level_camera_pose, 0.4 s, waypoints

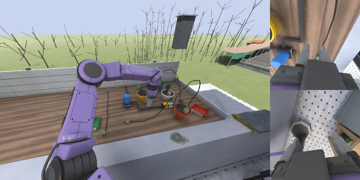R 553 175 -102, 0 100 0, 75 0 -66, 94. L 93 420 482, -11 99 -2, 15 0 -99, 32. Base. Head 41 33. Camera 549, 0 54 84, 100 0 0
R638544224500600500575500434094 L523605371489599498515500401032 B500500500 E500500

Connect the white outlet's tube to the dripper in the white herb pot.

L500619356437578492512500401032 E499500
